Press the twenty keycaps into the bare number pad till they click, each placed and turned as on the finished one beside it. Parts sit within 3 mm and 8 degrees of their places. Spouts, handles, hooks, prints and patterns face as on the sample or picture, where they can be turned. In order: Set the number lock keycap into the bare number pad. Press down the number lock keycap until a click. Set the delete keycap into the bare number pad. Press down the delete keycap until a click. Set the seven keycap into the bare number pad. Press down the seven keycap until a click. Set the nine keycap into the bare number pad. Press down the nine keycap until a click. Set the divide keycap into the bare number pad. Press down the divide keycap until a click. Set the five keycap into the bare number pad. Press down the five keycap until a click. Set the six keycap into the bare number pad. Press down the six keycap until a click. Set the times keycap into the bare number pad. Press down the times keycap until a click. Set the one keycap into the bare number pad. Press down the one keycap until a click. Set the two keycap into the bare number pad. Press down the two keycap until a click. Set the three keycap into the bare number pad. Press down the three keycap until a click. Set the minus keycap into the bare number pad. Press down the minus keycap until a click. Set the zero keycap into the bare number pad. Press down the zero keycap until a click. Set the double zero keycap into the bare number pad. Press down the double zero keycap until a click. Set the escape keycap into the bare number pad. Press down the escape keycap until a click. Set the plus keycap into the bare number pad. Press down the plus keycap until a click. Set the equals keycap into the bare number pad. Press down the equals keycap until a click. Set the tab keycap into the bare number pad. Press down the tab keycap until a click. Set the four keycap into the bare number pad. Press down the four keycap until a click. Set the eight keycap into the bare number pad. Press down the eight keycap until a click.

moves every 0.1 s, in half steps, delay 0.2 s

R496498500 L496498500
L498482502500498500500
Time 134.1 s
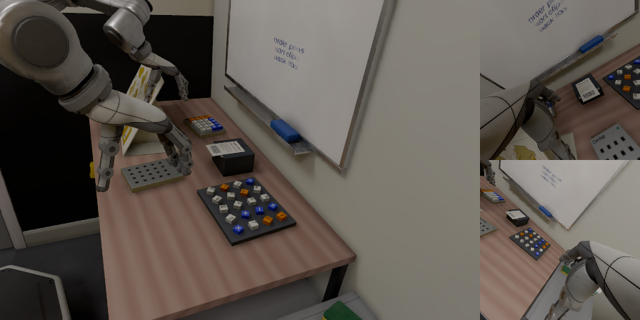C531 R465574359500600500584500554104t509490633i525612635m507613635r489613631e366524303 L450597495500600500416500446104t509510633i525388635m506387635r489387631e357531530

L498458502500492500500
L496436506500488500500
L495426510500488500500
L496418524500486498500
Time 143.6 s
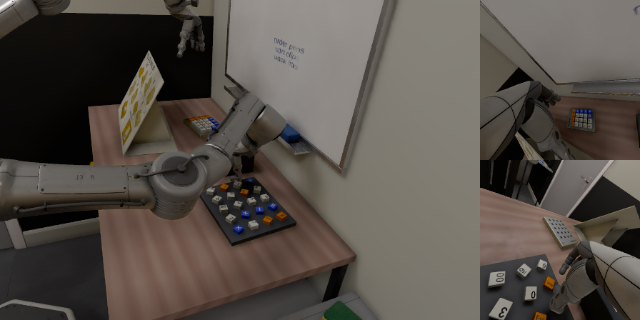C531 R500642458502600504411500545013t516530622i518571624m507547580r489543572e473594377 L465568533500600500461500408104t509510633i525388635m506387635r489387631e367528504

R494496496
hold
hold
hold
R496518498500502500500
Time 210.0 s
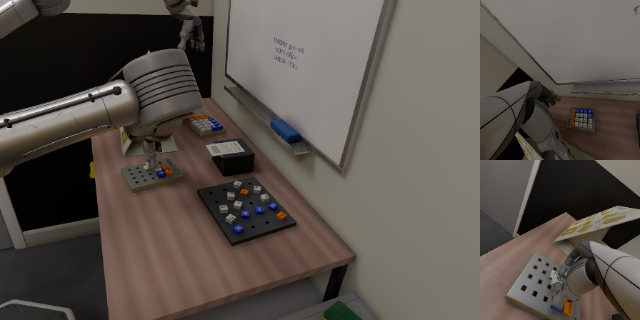C531 R441641470497600502454497589005t517536623i518566624m507548571r489545564e471546374 L465568533500600500461500408104t509510633i525388635m506387635r489387631e368528504

hold
R496514498502498494500
R494526496503496492500
R494524496
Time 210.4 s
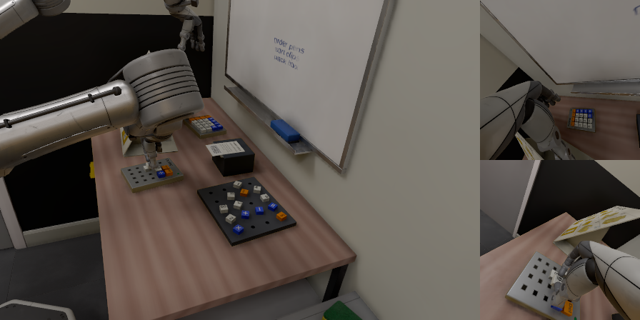C531 R441641470497600502454497589005t517536623i518566624m507548571r489545564e471546373 L465568533500600500461500408104t509510633i525388635m506387635r489387631e368528504

R496516496
R496510498
R496508498
hold
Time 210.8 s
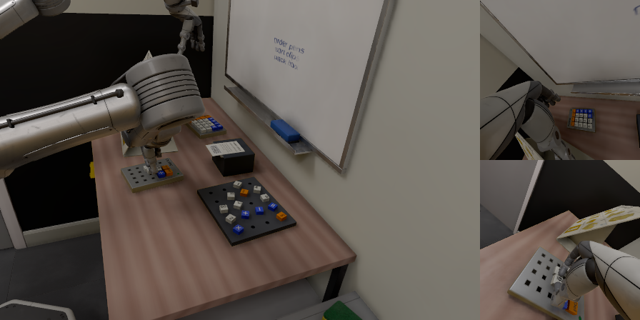C531 R441646469500600503453497588005t517536623i518566624m507548571r489545564e471548374 L465568533500600500461500408104t509510633i525388635m506387635r489387631e368528504

hold
hold
R498500498t500502499i500498499
R498502498t500499500i500499500
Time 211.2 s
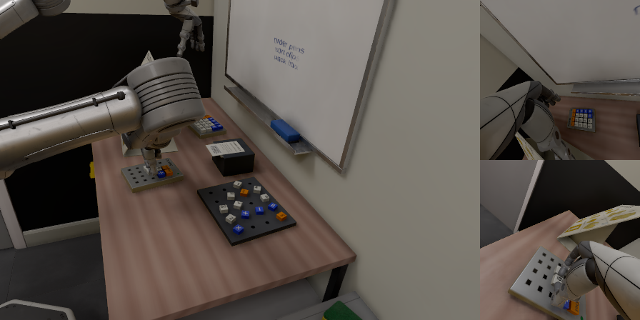C531 R440646470500600503453497588005t517536623i518567624m507548571r489545564e472549374 L465568533500600500461500408104t509510633i525388635m506387635r489387631e368528504

R496500498i500501500
Rt500499500
R496492498t500498500i500502500
R498488498500500498500t499495500i499505500m500499504r500499503
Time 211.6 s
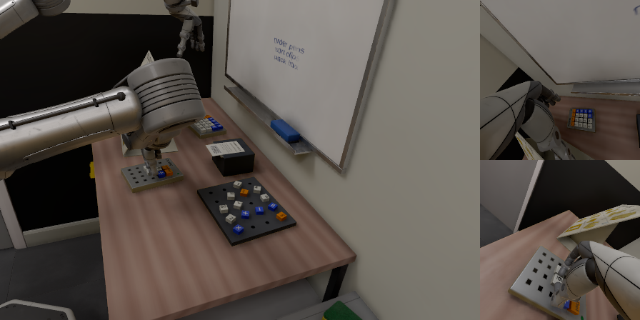C531 R440647470500600503453497588006t517535622i518567624m507548571r489545564e472549374 L465568533500600500461500408104t509510633i525388635m506387635r489387631e368528504

R502486494494500496500i499504500m500499506r500499505e485472519
R507488490486500495500i500502500m500500506r501499506e476458528
R509494489480500493500m500500504
R509502487480500493500m500500503r500500502
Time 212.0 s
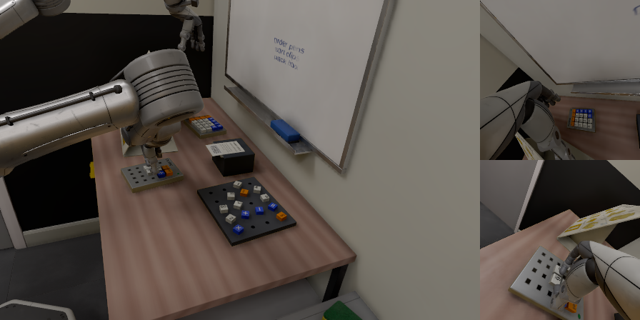C531 R441645469502600500453500588012t516531622i518572624m507547576r489544568e471546375 L465568532500600500461500408104t509510633i525388635m506387635r489387631e368528504

R505510490488500495500r500500501
R500518494
R498524496498500498500
R498530496
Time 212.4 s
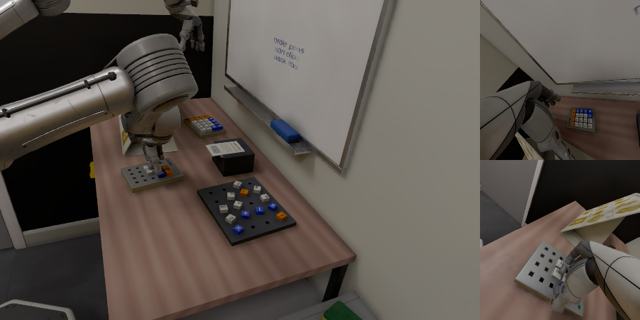C531 R443646467505599490453511587013t516530623i518571624m507547580r489543571e468542379 L465568533500600500461500408104t509510633i525388635m506387635r489387631e368528503

R500526496i499504503
R500522494i498506505
Ri498508506
Ri498510507
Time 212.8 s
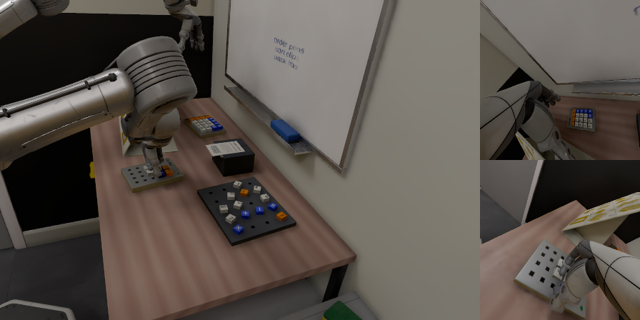C531 R443648467506599491453511588010t516530623i519566619m507547580r489543571e468544380 L465567533500600500461500408104t509510633i525388635m506387635r489387631e368528503

R501518492i497511507
R503500490496502500500i497512508e498496502
R509480487498506500500i497513508
R532472468500518498500i497513507
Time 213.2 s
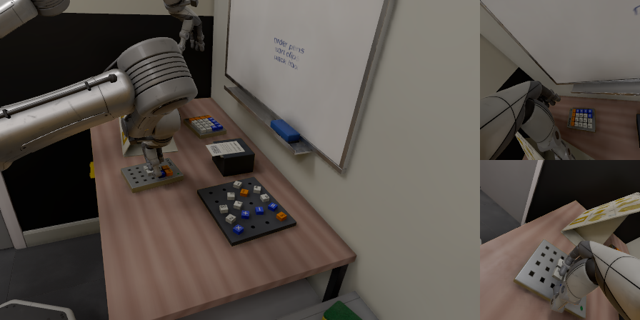C531 R443647467505599491453511588010t516530623i519566620m507547580r489543571e468544380 L465568532500600500461500408104t509510633i525388635m506387635r489387631e368528503

R558470448502530498500i498508503
R577474431504542498500i501496498
R586482422504548498500i502492496
R590488418504550498500i501493496
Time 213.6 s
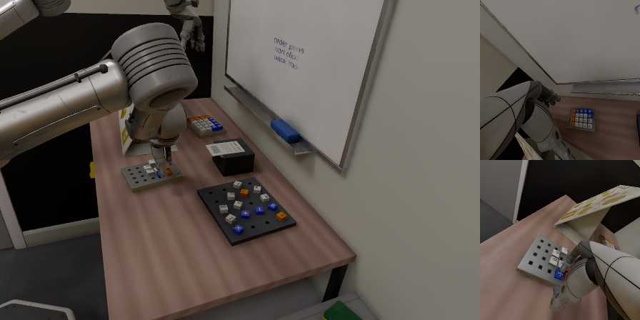C531 R452642460504599490467510594017t516530623i516580628m507547580r489543571e468538372 L465568533500600500461500408104t509510633i525388635m506387635r489387631e368528503

R590492418504550500500
R590494420506550498500
R590496420504550496500
R590498420504552496500i500499500e500530414
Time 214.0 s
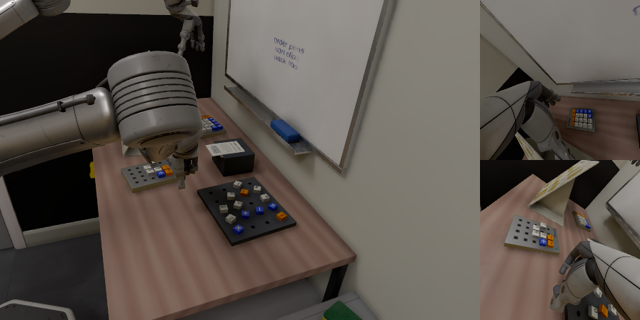C531 R471639443501600493503507600013t516530622i518572624m507547580r489543571e473541348 L465568532500600500461500408104t509510633i525388635m506387635r489387631e368528503

R590500422504550496500
R590502422502550496500
R590504422502550496500
R581506429502546494500
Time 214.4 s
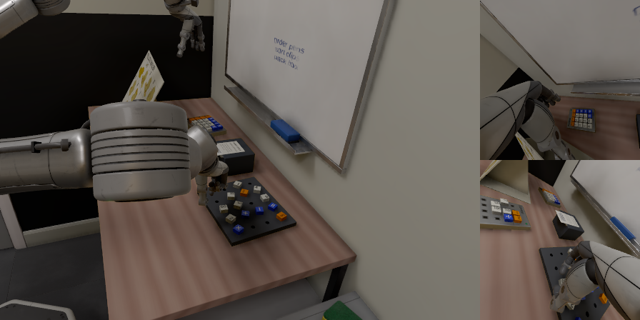C531 R491639426501600496540503592013t516530623i518571624m507547580r489543571e473548327 L465567532500600500461500408104t509510633i525388635m506387635r489387631e368528504

R568508441502538494500e494516470
R547510459500526496500
R526510476500516498500
R509506491
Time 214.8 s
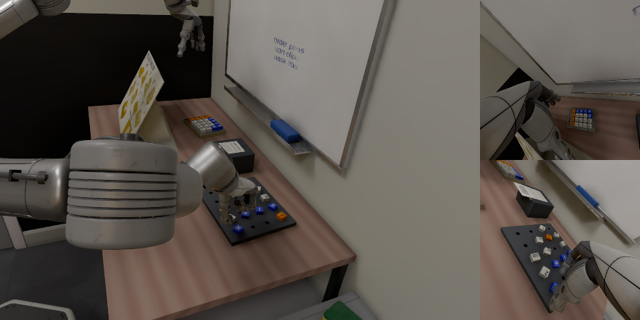C531 R508641412503600497566500575013t516530623i518571624m507547580r489543571e471552316 L465568532500600500461500408104t509510633i525388635m506387635r489387631e368528504

hold
hold
hold
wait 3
R498496502
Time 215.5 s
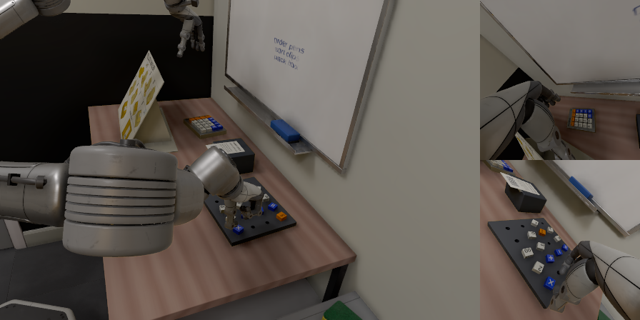C531 R510643410503600497569500572013t516530623i518571624m507547580r489543571e471553315 L465568532500600500461500408104t509510633i525388635m506387635r489387631e368528503

hold
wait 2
R496518504500502500500
R496538506t500502500i500498500
R496536504t501506500i501495500
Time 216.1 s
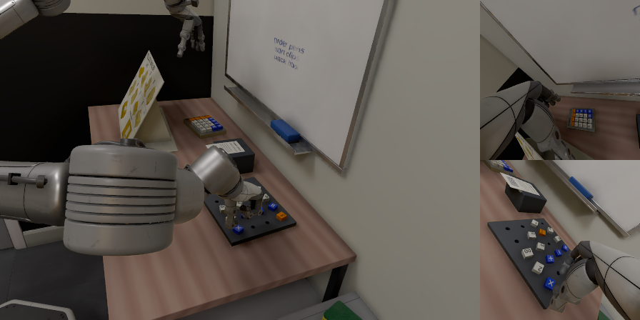C531 R510643411503600497569500572013t516530623i518571624m507547580r489543571e471553315 L465568532500600500461500408104t509510633i525388635m506387635r489387631e368528503

R496520502i501494500
Rt501506500i501494500
R496500500t500501500i500494500
Rt500503499i500497498
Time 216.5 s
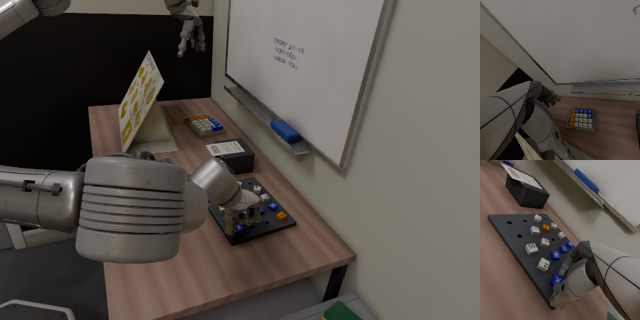C531 R510649411503600497570500572006t517535623i519566624m507547580r489543571e473557317 L465568532500600500461500408104t509510633i525388635m506387635r489387631e368528503

Rt501505498i501496497m500500497r500501497
Rr500500497
Rm500500496r500500497
Rm500500497r500500497
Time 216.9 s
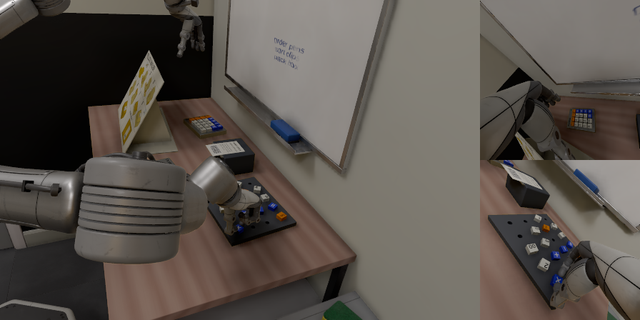C531 R510649411503600497570500572005t517535622i519565623m507547578r489544569e473558317 L465568532500600500461500408104t509510633i525388635m506387635r489387631e368528503

R498494500m500500497r500500497
R498484500m500500497r500501497
R498468500
R492454503
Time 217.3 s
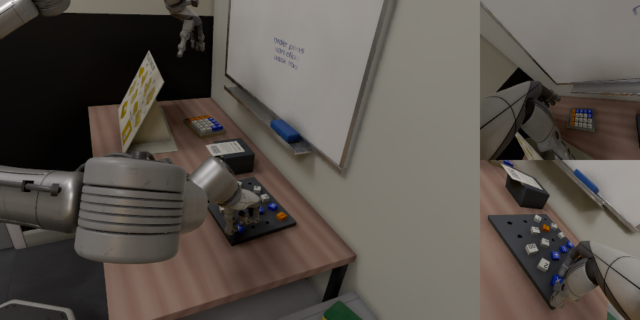C531 R510649411503600497570500572005t517535622i519566623m507547574r489544565e473558317 L465568532500600500461500408104t509510633i525388635m506387635r489387631e368528503

R470446522500504498500e497470514
R445446542502508500500e502470530
R421458563502510500500
R409472572502512500500
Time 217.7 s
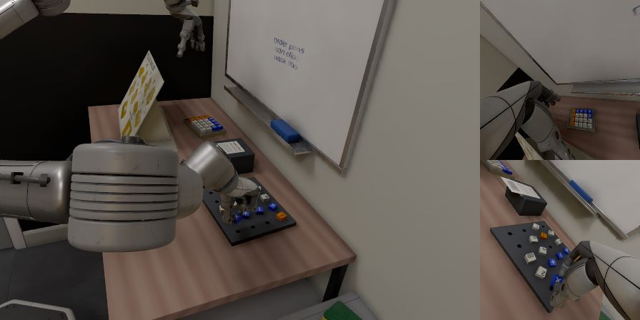C531 R506640414503600497571499570005t517535622i519566624m507547572r489545564e471553316 L465567532500600500461500408104t509510633i525388635m506387635r489387631e368528503

R405486576502514500500
R404492578502514502500e520498594
R402496577502512502500e515498605
R403498575502512500500e510502611
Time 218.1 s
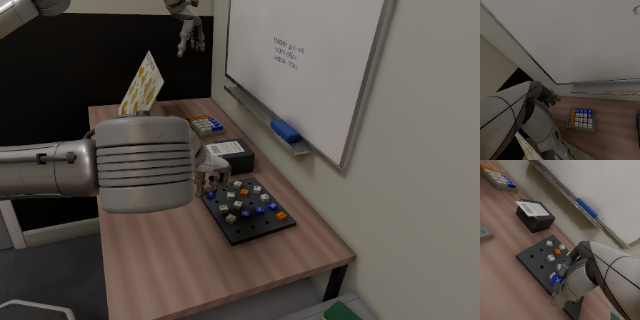C531 R488635429503600499578498563005t517535622i519566624m507547572r489545564e474551327 L465568532500600500461500408104t509510633i525388635m506387635r489387631e368528503

R403502575502512500500e504506619
R403504575502512500500e497508624
R403508575502512500500e489512628
R405510574502512500500e481514625
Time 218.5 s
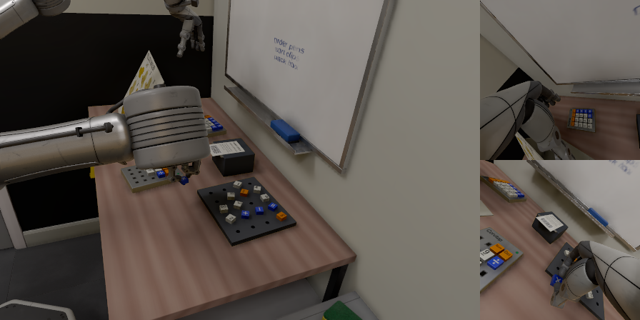C531 R468635445502600500583498556005t517535622i519566624m507547572r489545564e476551350 L465568532500600500461500408104t509510633i525388635m506387635r489387631e368528503

R415516566502512500500e476518615
R426518557502510500500e473522600
R449518539502506500500e481522567
R471514520502504500500
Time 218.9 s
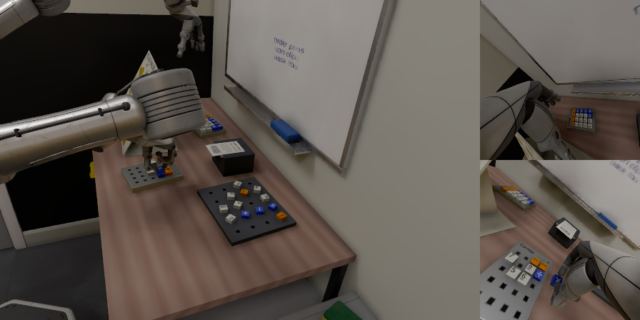C531 R449638460502600501588497548005t517535622i519566624m507547572r489545564e472553376 L465568533500600500461500408104t509510633i525388635m506387635r489387631e368528503

R488508505
R496502500
hold
hold
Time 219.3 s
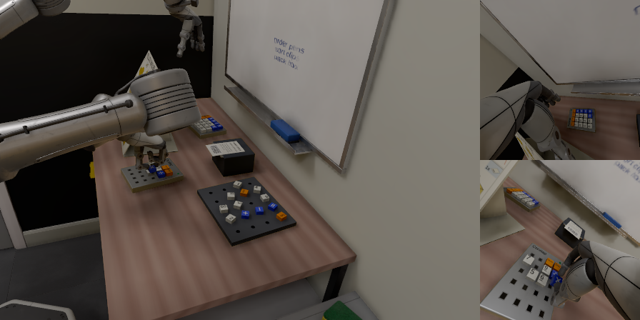C531 R443641464502600502589497545005t517535622i519566624m507547572r489545564e469556386 L465568533500600500461500408104t509510633i525388635m506387635r489387631e368528504

hold
hold
hold
R502500496
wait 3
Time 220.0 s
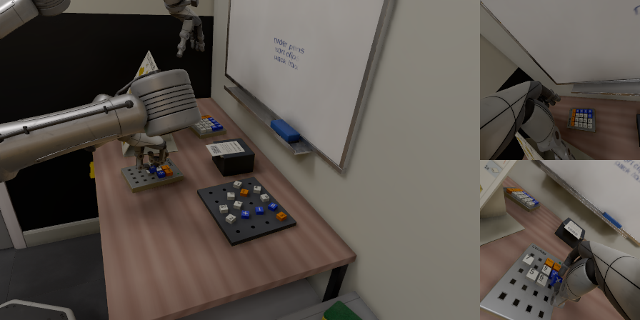C531 R444641464502600502589497546005t517535622i519566624m507547572r489545564e470556385 L465568533500600500461500408104t509510633i525388635m506387635r489387631e368528504

R498510498
R498522498
R500524498
R500516500
R500510498i500497499m500501499
